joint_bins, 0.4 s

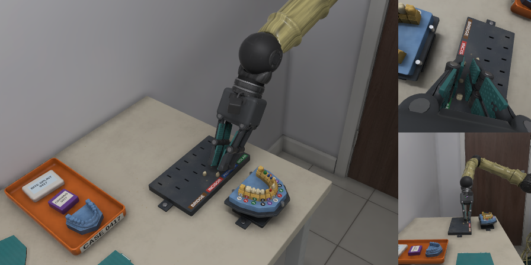R joints 144 61 30 120 -67 -36 -13, 690 -275 44, 35 44 -83, 79 -62 0, 13. Torso joints 443. Base. Camera 687 355 635, 6 -77 -63, -100 -3 -6

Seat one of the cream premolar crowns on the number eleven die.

128 128 128 128 128 128 128 17 128 128 128 128
